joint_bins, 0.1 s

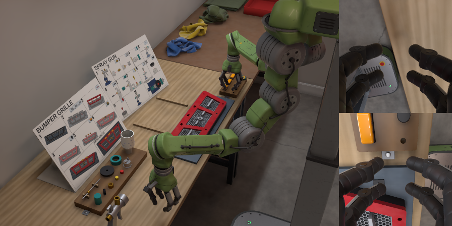R joints 34 -19 54 59 142 116 -72, 395 -406 80, 0 1 -100, -100 0 0, 25, tips 18 -21 147, 18 21 147, -18 20 146, -18 -20 146. L joints 47 -9 37 77 131 133 -111, 346 481 117, 0 0 -100, 96 -27 0, 29, tips 18 23 146, 18 -23 146, -18 -23 146, -18 23 146. Torso joints 837. Base. Camera -100 1379 1209, 35 -74 -58, -91 -42 0

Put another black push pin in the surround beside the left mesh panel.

135 136 123 122 131 123 124 51 128 128 128 128 128 128 128 128 128 128 128 128 128 128 128 128 128 128 128 60 128 128 128 128 128 128 128 128 128 128 128 128 128 128 128 128
